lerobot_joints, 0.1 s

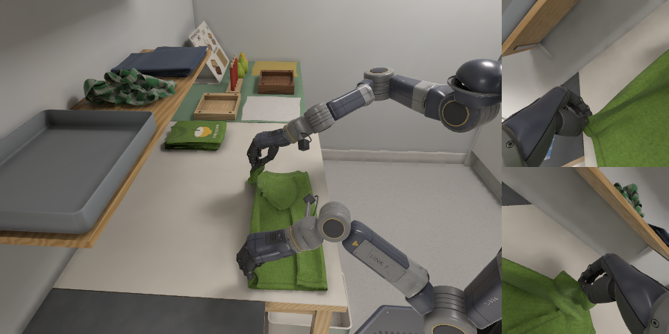R joints 55 83 -95 98 35 -54 65, 611 -242 926, 30 -2 -95, 95 -6 30, 0, tips 15 49 121, 23 55 126, 5 55 126, -12 48 121, -27 50 109. L joints -15 26 -6 92 -18 -68 23, 599 79 858, 29 1 -96, -95 -4 -29, 0, tips 11 -49 121, 22 -55 125, 5 -60 126, -12 -51 122, -27 -54 109. Torso joints 523. Base. Camera 545 588 1505, 9 -81 -57, -100 -9 -2
{"right_j1.pos": 55.1, "right_j2.pos": 82.8, "right_j3.pos": -94.8, "right_j4.pos": 98.1, "right_j5.pos": 34.5, "right_j6.pos": -54.1, "right_j7.pos": 64.6, "right_grip.pos": 0, "right_thumb_x.pos": 15.3, "right_thumb_y.pos": 49.2, "right_thumb_z.pos": 120.6, "right_index_x.pos": 22.9, "right_index_y.pos": 54.9, "right_index_z.pos": 125.7, "right_middle_x.pos": 5.4, "right_middle_y.pos": 55.2, "right_middle_z.pos": 125.8, "right_ring_x.pos": -12.0, "right_ring_y.pos": 47.9, "right_ring_z.pos": 121.5, "right_little_x.pos": -27.2, "right_little_y.pos": 50.1, "right_little_z.pos": 109.3, "left_j1.pos": -15.1, "left_j2.pos": 25.9, "left_j3.pos": -5.6, "left_j4.pos": 92.4, "left_j5.pos": -18.0, "left_j6.pos": -67.7, "left_j7.pos": 22.9, "left_grip.pos": 0, "left_thumb_x.pos": 11.1, "left_thumb_y.pos": -48.8, "left_thumb_z.pos": 120.6, "left_index_x.pos": 22.2, "left_index_y.pos": -54.6, "left_index_z.pos": 124.6, "left_middle_x.pos": 4.5, "left_middle_y.pos": -59.7, "left_middle_z.pos": 126.4, "left_ring_x.pos": -12.4, "left_ring_y.pos": -51.3, "left_ring_z.pos": 121.7, "left_little_x.pos": -27.5, "left_little_y.pos": -53.6, "left_little_z.pos": 109.0, "t1.pos": 523.0, "forward.pos": 0.0, "left.pos": 0.0, "turn_left.pos": 0.0}

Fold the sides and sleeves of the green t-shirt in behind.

{"right_j1.pos": 55.5, "right_j2.pos": 80.1, "right_j3.pos": -95.4, "right_j4.pos": 101.2, "right_j5.pos": 27.6, "right_j6.pos": -58.8, "right_j7.pos": 70.2, "right_grip.pos": 0, "right_thumb_x.pos": 20.1, "right_thumb_y.pos": 76.0, "right_thumb_z.pos": 104.2, "right_index_x.pos": 19.0, "right_index_y.pos": 33.0, "right_index_z.pos": 115.0, "right_middle_x.pos": 5.2, "right_middle_y.pos": 43.2, "right_middle_z.pos": 119.3, "right_ring_x.pos": -12.0, "right_ring_y.pos": 47.9, "right_ring_z.pos": 121.5, "right_little_x.pos": -27.0, "right_little_y.pos": 50.1, "right_little_z.pos": 109.3, "left_j1.pos": -15.2, "left_j2.pos": 24.1, "left_j3.pos": -5.9, "left_j4.pos": 93.7, "left_j5.pos": -19.1, "left_j6.pos": -66.1, "left_j7.pos": 23.6, "left_grip.pos": 0, "left_thumb_x.pos": 19.6, "left_thumb_y.pos": -76.3, "left_thumb_z.pos": 104.0, "left_index_x.pos": 19.8, "left_index_y.pos": -37.5, "left_index_z.pos": 116.4, "left_middle_x.pos": 4.8, "left_middle_y.pos": -45.5, "left_middle_z.pos": 120.2, "left_ring_x.pos": -12.4, "left_ring_y.pos": -52.1, "left_ring_z.pos": 121.6, "left_little_x.pos": -27.0, "left_little_y.pos": -54.3, "left_little_z.pos": 109.0, "t1.pos": 523.0, "forward.pos": -0.1, "left.pos": 0.0, "turn_left.pos": 0.0}
